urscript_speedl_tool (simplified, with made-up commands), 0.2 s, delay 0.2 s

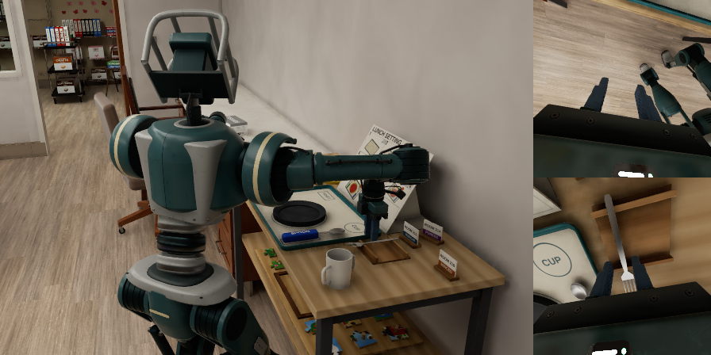R 316 708 1376, 1 100 0, 26 0 -96, 32. L -175 616 1638, 0 100 0, 26 0 -97, 46. Base. Camera 1562, 0 35 94, 100 1 0

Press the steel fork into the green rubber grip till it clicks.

right: speedl(in_tool([-0.002, -0.002, 0.031, 0.00, 0.00, 0.00]), a=5)
right: rq_move(180)
left: speedl(in_tool([0.000, 0.000, 0.000, 0.00, 0.00, 0.00]), a=5)
left: rq_move(149)
set_base([0.000, 0.000, 0.00])
